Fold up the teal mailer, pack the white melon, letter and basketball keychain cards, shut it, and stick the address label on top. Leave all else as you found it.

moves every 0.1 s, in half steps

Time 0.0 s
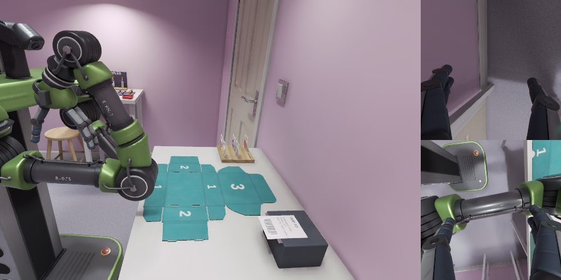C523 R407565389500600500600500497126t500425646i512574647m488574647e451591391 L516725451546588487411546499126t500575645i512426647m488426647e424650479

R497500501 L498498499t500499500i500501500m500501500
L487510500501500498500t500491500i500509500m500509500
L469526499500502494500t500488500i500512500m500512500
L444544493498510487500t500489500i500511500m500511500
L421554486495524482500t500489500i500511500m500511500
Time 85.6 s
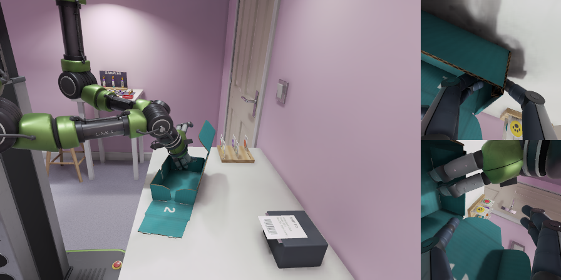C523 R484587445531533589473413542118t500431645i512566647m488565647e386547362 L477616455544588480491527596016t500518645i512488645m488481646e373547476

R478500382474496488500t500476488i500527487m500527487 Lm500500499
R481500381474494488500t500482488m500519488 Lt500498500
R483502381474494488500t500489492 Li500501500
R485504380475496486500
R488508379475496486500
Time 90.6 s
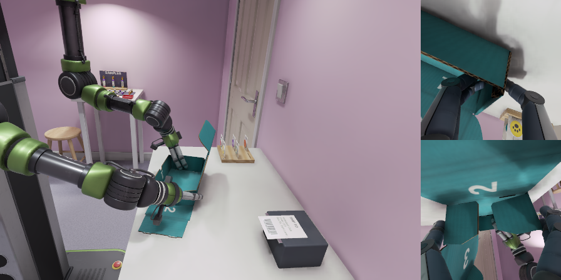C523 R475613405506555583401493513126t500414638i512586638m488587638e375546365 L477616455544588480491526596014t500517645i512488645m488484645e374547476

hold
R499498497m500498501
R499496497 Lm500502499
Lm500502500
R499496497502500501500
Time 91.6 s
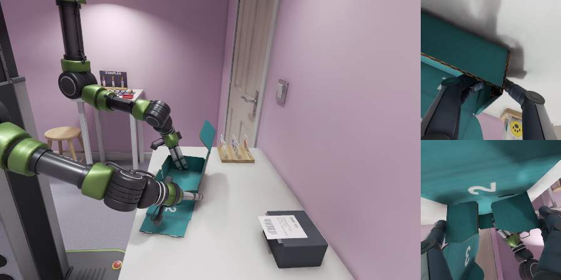C523 R475612404506554584401492512126t500416639i512585639m488585639e375546365 L477616455544588480491527596014t500517644i512488645m488484646e374547476

R508498500500492500500t500506503i500497502
R519498500500488500500t500506503i500497502m500494503
R527500500500484500500t500508504i500496503m500493504
R531500501500482500500t500508504i500496502m500492504
R533500502500480500500t500509504i500495502m500492504
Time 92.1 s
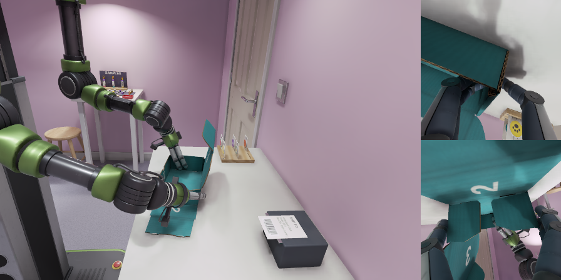C523 R479612404500554584400492505126t500419641i512580642m488582641e382547365 L477616455544588480491526596014t500517645i512488645m488484646e373547476

R530498503500480500500t500510504i500494502m500491504 Lt500501501i500501502m500499501
R522502503t500510504i500495502 Lt500502501i500502501m500498501
R510506501t500522508i500484507m500480508 Lt500501501i500498501
R502512501t500521508i500483508m500481508 Lt500488495i500507496m500508497
R499516502t500521507i500480507m500479507 L500502500t500476488i500515492m500517493
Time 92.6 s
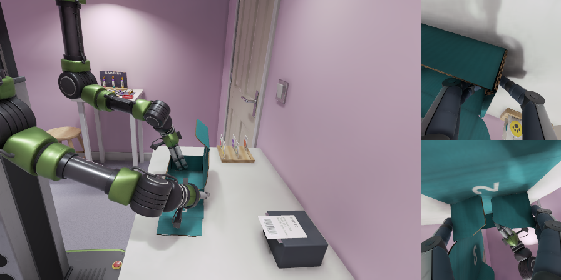C523 R483612404493554584400492497126t500427645i512574646m488577644e390547364 L477616455544588480491526596016t500518645i512487646m488484646e373547476

R497520501t500522505i500478506m500478506 Lt500469483i500522489m500522490
R497524503t500526505i500479505m500475506 Lt500473485i500516492m500517493
Rt500526505m500474507
Rt500527505i500478505m500474507
Rt500527505i500476506m500473507 Lm500516493
Rt500522504i500480505m500476506
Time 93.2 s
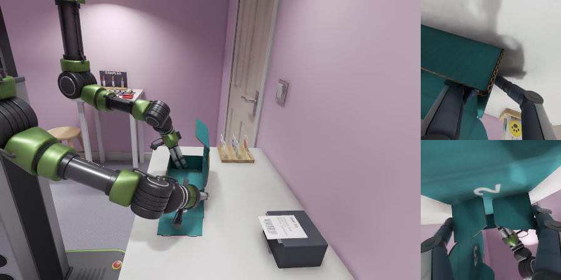C523 R484613404493554584400493497126t500429645i512575645m488577643e391547364 L477617456544588480491526596004t500513643i512494643m488490644e374547476

Rt500517504i500484505m500480506
R495522503t500513504i500487504m500483506
Rt500510503i500489503m500486505 L501500496
Rt500508503i500491503m500488505 L501502496
Rt500507503i500492503 L502504494
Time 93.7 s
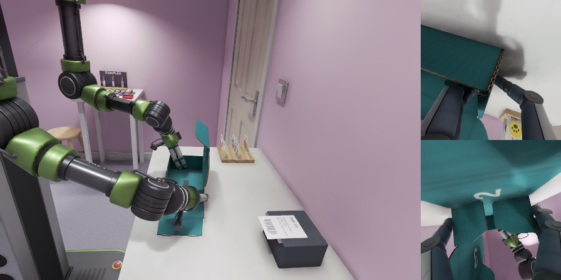C523 R483614404493554584400492497126t500427644i512575645m488577643e392547364 L477617456544588480491526596004t500513643i512494643m488490644e374547476

Rt500506502i500493502m500489504 L502506494
Rt500506502i500494502m500490503 L502506494
hold
Ri500495502m500492503
Rt500506502 L501506496
hold
Rt500505502i500496502
L502506494
Rm500493503
Rt500504502i500497501m500495503
R498504499t500502501i500499500m500498501
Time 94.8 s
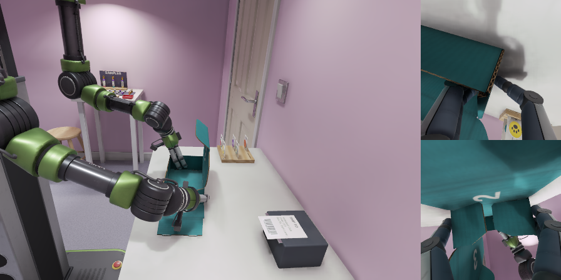C523 R483615404493554584400492496126t500425644i512575645m488577643e392547364 L477617456544587480491526596004t500513643i512494643m488490644e374547476

R499502497t500499500i500501500m500501500
R500500494t500498500i500503500m500502500
R499494491t500497500i500504499m500503500
R498478480t500496499i500504498m500504499
R497462470t500499500i500499500m500500501
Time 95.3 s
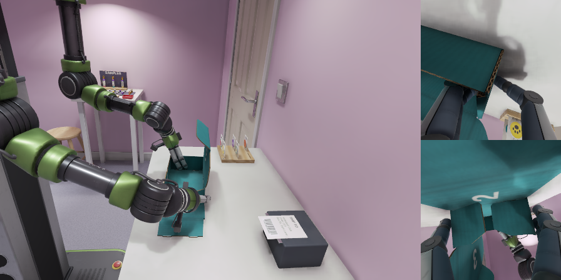C523 R483614403493554584400492497126t500421643i512579644m488581643e391547364 L477617455544587480491526596004t500512642i512493643m488490644e374547476

R496450459t500501501i500498501m500497502
R495446456503502499500t500504502i500495502m500493503
R492452464511516491500t500512502i500488502m500486503
R489460476521532479500t500513502i500488502m500485502
R486468485529546474500t500512501i500488501
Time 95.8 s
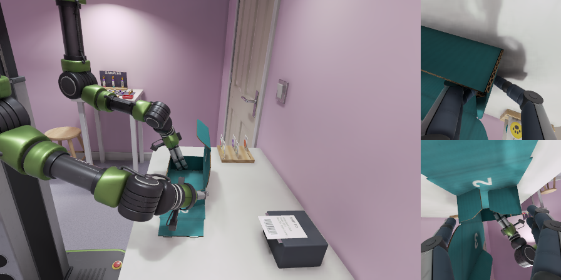C523 R482605396501550586400496503121t500430645i512568647m488568647e385547365 L477617455544587480491526596004t500512642i512493643m488490644e374547476

R486470491532554470500t500512500i500488500m500488500
R485468495533558475500t500511500i500489500m500488500
R485468502532560479500t500511500i500489500m500488500 Lt500477488i500515494m500517492
R487468508531558489500t500511500i500488500m500488500
R488468519530554499500t500511500i500488500m500488500
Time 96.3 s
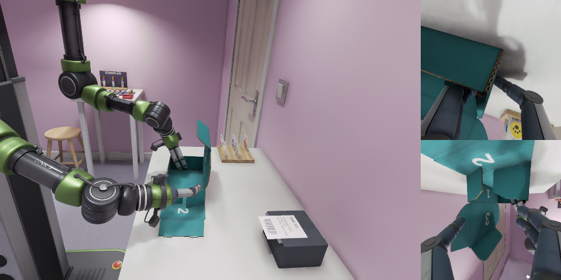C523 R481598396541528587409509541087t500447646i512551647m488551647e367544368 L477617455544587480492526596004t500512642i512493644m488490644e374547476

R489468534533546516500t500511500i500490500m500490500
R491468548534536532500
R493474548531524535500t500502500i500498500
R497482543523514528500t500507499i500494499m500494499
R499486535517508520500t500517497i500486498m500486498
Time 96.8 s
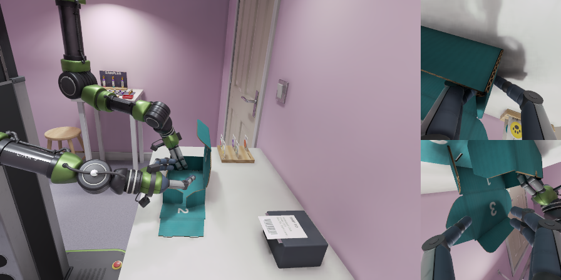C523 R480592403558519579421487560068t500457646i512542647m488541647e357541359 L477617455544587480492527596004t500512642i512493644m488490644e374547476

R497492535513504519500t500500499i500499500m500501500
R497492535513504519500t500495501i500504501m500504501
R500492534512506516500i500507501
R502490534512506516500
R504488560518508524500
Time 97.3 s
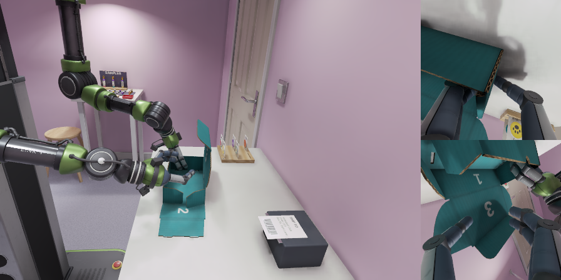C523 R481590410558519579427470561065t500459646i512540647m488540647e359541355 L477617455544587480492527596004t500512642i512493644m488490644e374547476

R507486592524510537500m500501500
R510486616526506550500
R511490627527500561500
R508496628525490567500
R506498628525482567500
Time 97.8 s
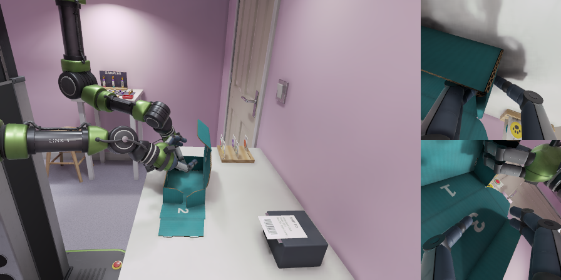C523 R483588430555523580444439556066t500458646i512541647m488541647e371544352 L477617455544587480491526596004t500512642i512493644m488490644e374547476

R508498622526474565500
R509500618525470562500
R511500612525464560500
R513502607524462558500
R512498577520470544500
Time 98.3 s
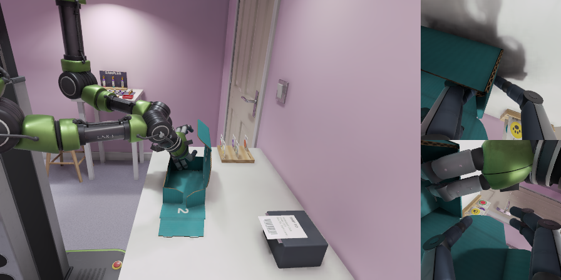C523 R485589454527526593468411534066t500458646i512541647m488541647e391547364 L477617455544587480492526596004t500512642i512493644m488490644e374547476

R509496545
hold
R501498504501496504500 L498506499
Li500516492m500518491
hold
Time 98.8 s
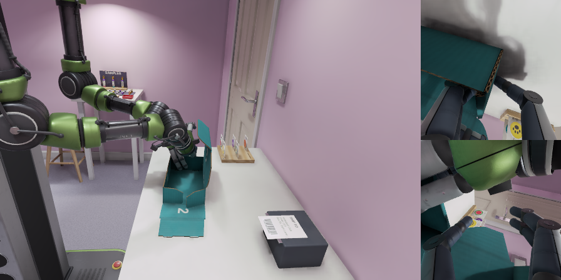C523 R486588460516523596476407527066t500458646i512541647m488541647e399547369 L477617455544587480492527596004t500512642i512493644m488490644e374547476

hold
R498508512
R499516523501498498500
R498524527
R499524523
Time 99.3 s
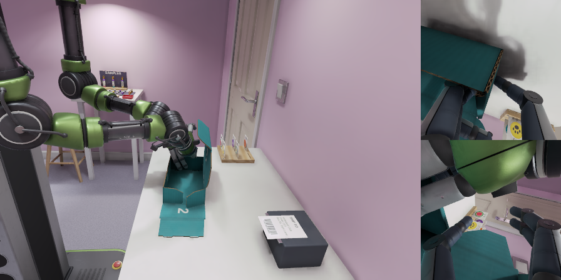C523 R486590462516523596476407526066t500458646i512541647m488541647e400546370 L477617455544587480492527596003t500512642i512493644m488490644e374547476

R498522514
R498518506
R497516501
R498518499
R498520499t500496500
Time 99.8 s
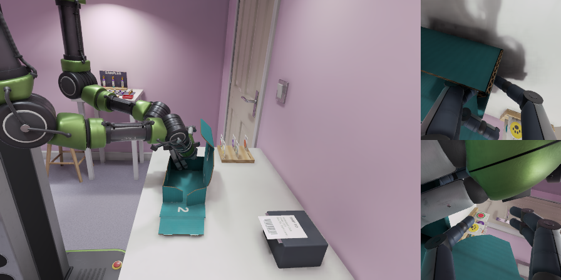C523 R486593464516523596475407527061t500463646i512541647m488541647e402546371 L477617455544587480491526596003t500512642i512493644m488490644e374547476

R498520499t500493500
Rt500490500
Rt500488500
Rt500486499
R497516501t500484499
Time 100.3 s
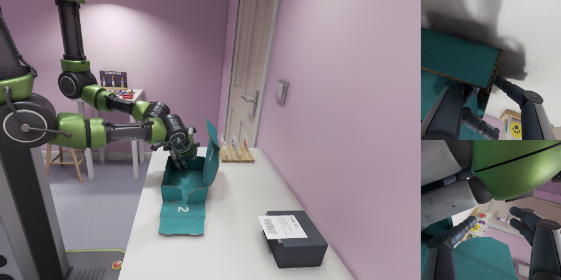C523 R486594464516524596475407528058t500466645i512541647m488541647e402546371 L477617455544587480491526596003t500512642i512493644m488490644e374547476

Rt500482499
Rt500481500
Rt500480500 Lt500478489
Rt500479499
Rt500479499
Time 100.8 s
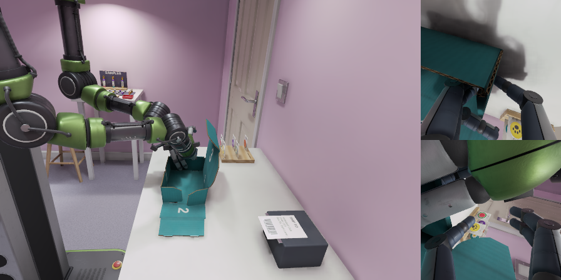C523 R486594464517525595475408528061t500463645i512541647m488541647e402546371 L477617455544587480492526596004t500512642i512493644m488490644e374547476

Rt500478499 Lt500480491i500515493m500516492
Lt500486494i500510495m500512494
Rt500478498 L498502499t500492498i500506498m500508497
Rt500478498 Lt500496500i500503499m500505498
Lt500498501i500501500m500503499
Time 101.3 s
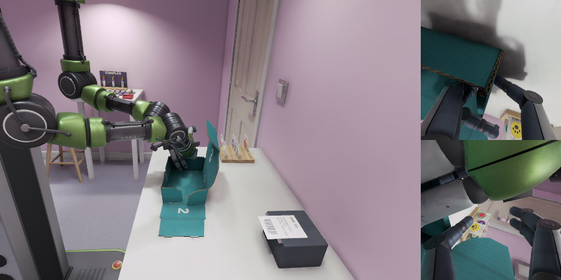C523 R486593464517525595475408529064t500460646i512541647m488541647e402546371 L477617455544587480491526596005t500513643i512492645m488489645e374547476

Rt500478497 Lt500499501i500501500m500502499
Lt500499500i500500499m500501499
Lt500499500i500499500
Rt500479497 L502502501t500500499m500501500
L502502501t500501500i500499500
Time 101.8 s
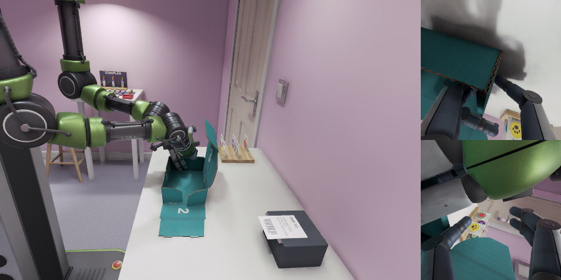C523 R486593464517525595475408529067t500457645i512541647m488541647e402546371 L477617455544587480491526596008t500514644i512491645m488488645e374547476

Lt500499500
hold
Rt500481498 Lm500501500
Lt500499500
Lt500500499m500501500
Lt500501500i500499500m500499500
Lt500502500i500498500m500498500
Rt500482498
hold
Lt500504500i500494500m500496500
L502500501t500505500i500492501m500494500
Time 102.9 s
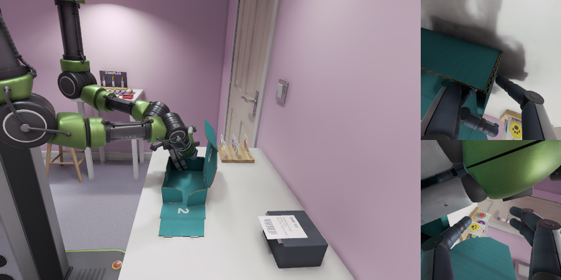C523 R486593464517525595475408529067t500457645i512541647m488541647e402546371 L477617455544587480491527596013t500517645i512488645m488486646e374547476

R499520497 L502498501t500505501i500492502m500494501
R501510498 L502496501
R503496497t500483499 L504496501i500497501
R504474495 L504494501
R502456486504498501500 L502492501
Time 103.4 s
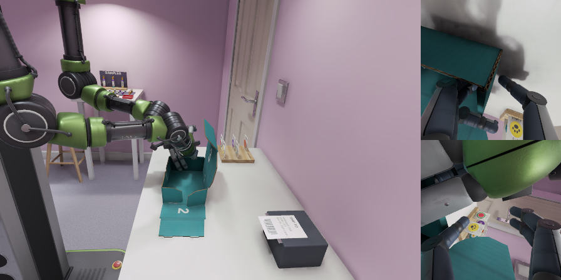C523 R487593464516525596475407528071t500453646i512541647m488541647e402546371 L477617455544588480491527596025t500522646i512480647m488479647e374547476

R497454449495498503500t500492499 L501492498
R492458405486498504500t500506500 L497492497
R489470373477500505500t500514501
R490476357473500506500t500515501 L496496499
R494482351473500506500
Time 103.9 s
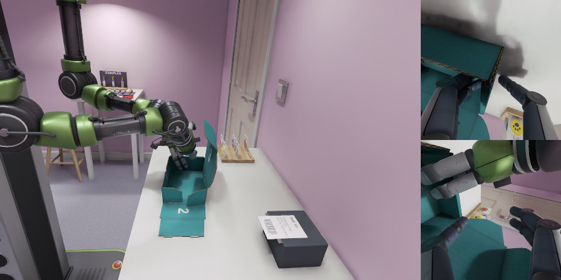C523 R486585447515534593478410537071t500453645i512541647m488541647e395547366 L477615455544588480491527596025t500522646i512479647m488479647e373547476

R499486351470498507500
R505492351468498507500
R511496352466500508500
R518510355464500508500
R525528361462500509500
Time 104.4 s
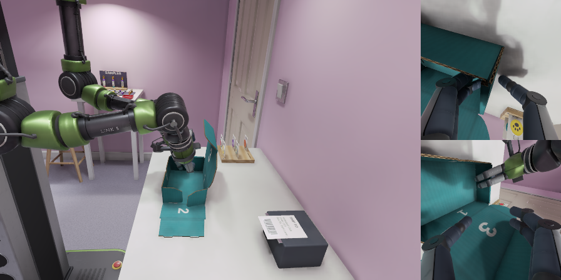C523 R487584418512553584482418555066t500457646i512541647m488541647e392547364 L477615455544588480491527596025t500522646i512479647m488479647e374547476

R535560381457500510500
R540588406457500512500
R531592441466500508500
R517582472
R503568490489500501500
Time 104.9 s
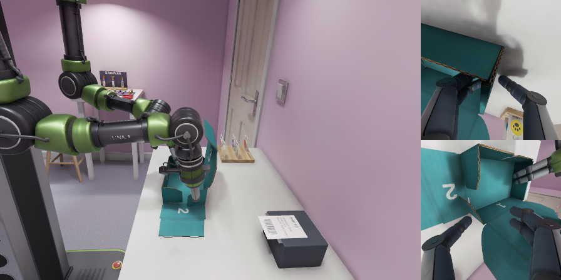C523 R493599400508572569487432572066t500457646i512541647m488541647e400547365 L477616455544588480491527596025t500522646i512479647m488479647e374547476

R496558499
R496540501
hold
hold
hold
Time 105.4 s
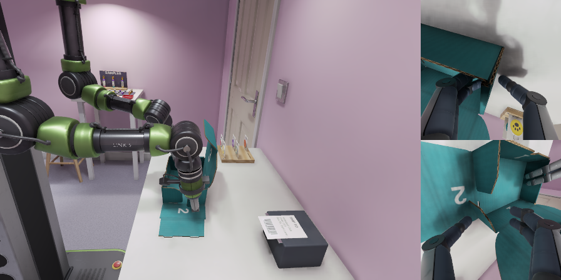C523 R492607400508573567487434574066t500457646i512541647m488541647e400547365 L477615455544588480491527596025t500522646i512479647m488479647e373547476

hold
R497500501
hold
hold
L496498501
L494496500
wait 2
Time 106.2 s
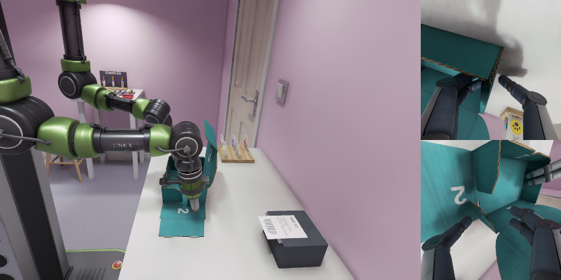C523 R492607400508574567487434574066t500457646i512541647m488541647e400547365 L477615455544588480491527596025t500522646i512479647m488479647e373547476

hold
hold
L502498494508502513500t500504500i500496500m500496500
L507498490519506527500
L513498485527508536500t500506500i500494500m500494500
R498500499 L516498484531508541500t500503500i500497500m500497500
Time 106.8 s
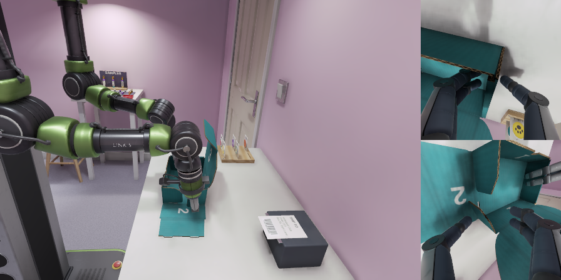C523 R492607400508574567487434574066t500457646i512541647m488541647e400547365 L477615454534593486491518598033t500526646i512476647m488476647e380547474

L516498484532508544500t500506500i500494500m500494500
L516500484531508541500t500503500i500497500m500496500
L513508485527508536500t500505500i500495500m500495500
R494498505 L508518488521506527500
R483498522 L504526493
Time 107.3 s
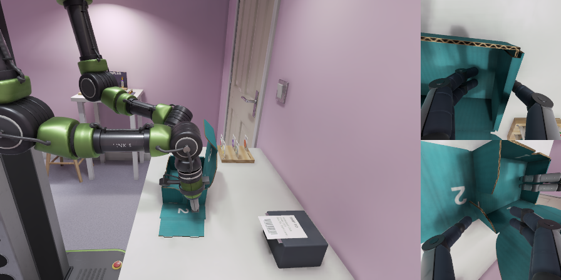C523 R492607400508574567487434574066t500457646i512541647m488541647e400547365 L480617451509600505495496600046t500532646i512469647m488469647e398545466

R473498546 L501530498
R471498566 L497528501
R482498576 Li500496502
R501498578 Li500494503m500497501
R515500567
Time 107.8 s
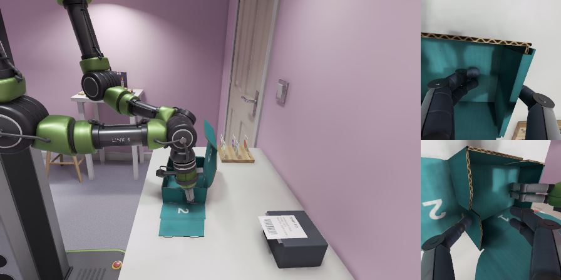C523 R488607411508574567487434574067t500457646i512541647m488541647e399547366 L480618450506600505496495600045t500533646i512473644m488471645e402544464

R509500526 L496524507504498501500i500492504m500496502
R493500481 Li500491504m500495502
R490498445t500501500
R494498425 Li500490505m500495503
R494490412501500496500 Li500489505m500494503
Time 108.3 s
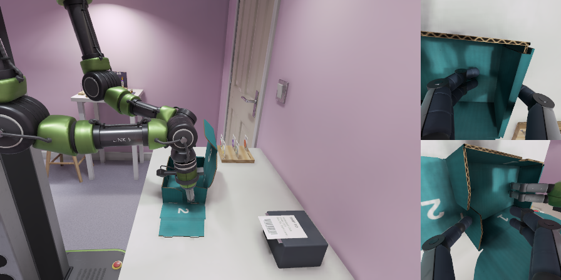C523 R488607409508573567487434574066t500458646i512541647m488541647e398547366 L480618450505600505495495600045t500533646i512472644m488470645e402544464

R489480402500500492500 L496524505i500488505
R483476394500500487500 Li500487505
R480480391500500485500 Li500486505m500493503
R480494389500500485500
R480510389500500485500 Li500485504m500493502
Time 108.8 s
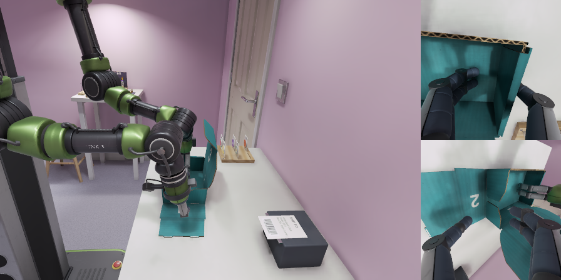C523 R485603388513572568482434573066t500458646i512541647m488541647e389547364 L480617451505600505495495600046t500533646i512472646m488470647e402544464

R484526390498500485500 Li500484504
R486538397500502485500 Lm500492502
R492532426499502489500 Li500483504
Li500482504m500492501
R498508485
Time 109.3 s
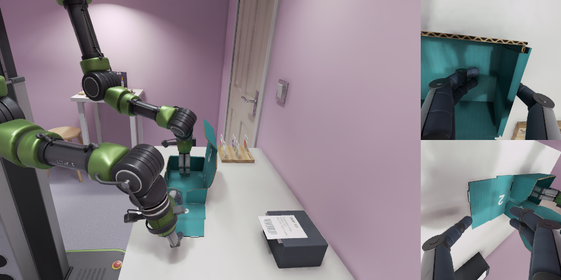C523 R482608370520570568477436573066t500458646i512541647m488541647e384547365 L480617451505600505495495600046t500533646i512471646m488470647e402544464

Li500481504m500491501
Li500480504
Li500480503
Li500480503
Li500479503
R504500501 Lm500492501
R508500500 Li500479503
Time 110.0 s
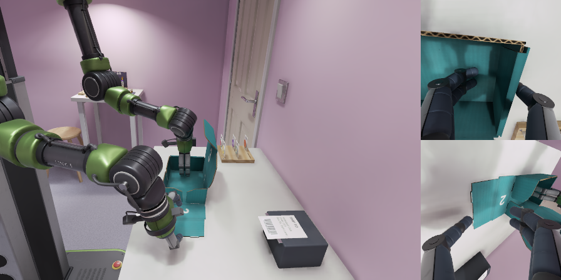C523 R482609370520571568477436574066t500458646i512541647m488541647e384547366 L480617451504600505495495600047t500533646i512470646m488468647e402544464

Li500478503
hold
Li500478503
Li500477503
Lm500493501
hold
R501506503 Li500476503
R500514506
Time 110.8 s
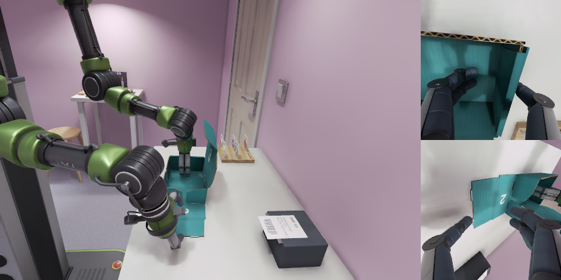C523 R483609370520571568477436574066t500458646i512541647m488541647e385547365 L480617451504600505495495600048t500533646i512470646m488468647e402544464

R499524510
R500528513 Lm500494501
R502528515
R502520521 Li500475503
R499512529
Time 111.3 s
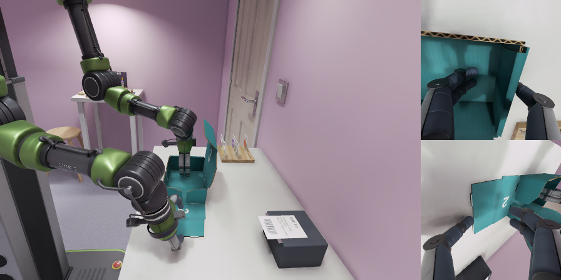C523 R483613373521571567476437574063t500461645i512541647m488541647e385547365 L480617451504600505495495600048t500533646i512470646m488467647e402544464

R497510535t500496500
R496506532
R499498525t500494501
R498492520t500495501 L496526499504500499500m500495501
R501486517504498501500
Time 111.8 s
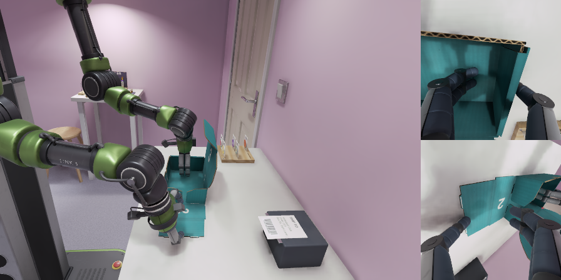C523 R482612376521572566477438575069t500455645i512541647m488541647e383547365 L480617451504600505495495600047t500533646i512470646m488468647e402544464

R502478515t500500501 Li500474503
R502470515t500504501
R501464517t500508501
R501460523t500510501 L496526501
R501460532t500513500 Li500473503
